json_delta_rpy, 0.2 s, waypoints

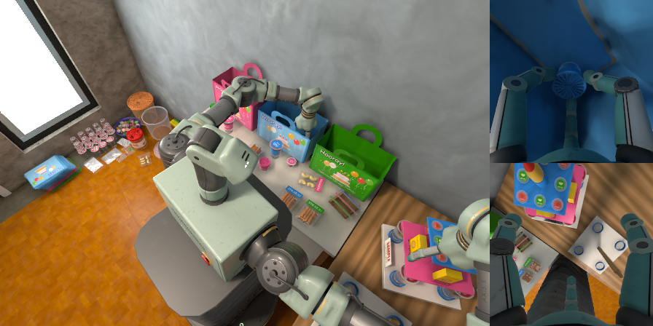R 369 -472 376, 24 -18 -95, -95 -26 -19, 142, tips 0 -82 147, 71 41 147, -71 41 147. L 611 149 92, 0 0 -100, 100 -4 0, 47, tips 0 28 146, 29 -16 146, -28 -16 146. Base. Camera -115 -270 1033, 38 43 -82, 75 -67 0

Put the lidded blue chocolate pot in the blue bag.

{"right": {"position": {"x": 0.0, "y": 0.4, "z": 0.2}, "rotation": {"roll": 0.0, "pitch": -0.1, "yaw": -0.5}}, "left": {"position": {"x": 0.2, "y": 0.0, "z": -34.5}, "rotation": {"roll": 0.0, "pitch": -0.2, "yaw": 0.0}, "grip": 0.22, "thumb": {"thumb_x": 0.0, "thumb_y": -5.9, "thumb_z": -1.6}, "index": {"index_x": -7.4, "index_y": 4.5, "index_z": -2.0}, "middle": {"middle_x": 7.3, "middle_y": 4.2, "middle_z": -2.3}}, "base": {"forward": -0.2, "left": 0.3, "turn_left": 0.0}}
